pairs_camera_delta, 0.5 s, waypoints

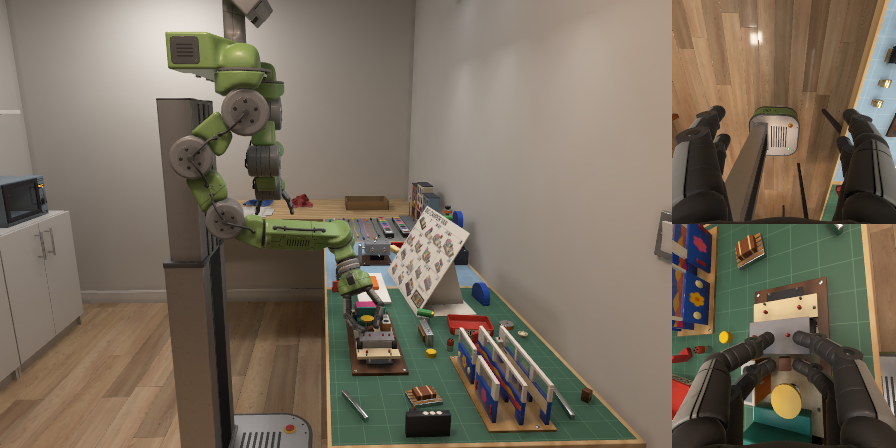R 87 267 1167, 32 92 -25, -94 34 5, 19, tips 18 -18 146, 18 18 146, -18 17 146, -18 -18 147. L -262 -56 1917, 0 97 23, 100 -1 5, 126, tips 18 74 147, 18 -74 147, -18 -74 147, -18 74 147. Base. Camera 1407, 0 -97 -24

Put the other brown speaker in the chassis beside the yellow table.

R: position x=+9 y=-27 z=-7 rotation rx=+0.1 ry=+0.0 rz=+0.0 grip=+1 thumb thumb_x=+0 thumb_y=+0 thumb_z=+0 index index_x=+0 index_y=+1 index_z=+1 middle middle_x=+0 middle_y=+0 middle_z=+0 ring ring_x=+0 ring_y=+0 ring_z=+0 | L: position x=+0 y=+0 z=+0 | base forward=+0 left=+0 turn_left=+0.0
